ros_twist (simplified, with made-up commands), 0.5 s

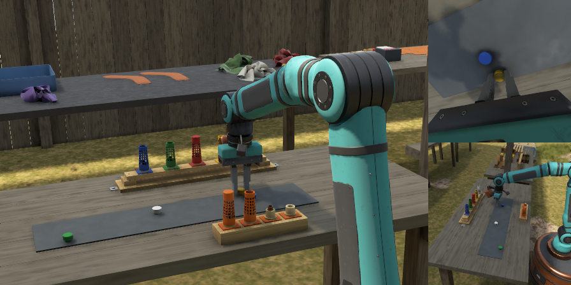R 703 69 26, 0 0 -100, 0 100 0, 21. Camera -786 497 634, 93 -22 -30, -24 -97 -3

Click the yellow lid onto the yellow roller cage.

twist: {linear: {x: 0.150, y: 0.000, z: 0.142}, angular: {x: 0.00, y: 0.00, z: 0.00}}
gripper: {position: 0.000}
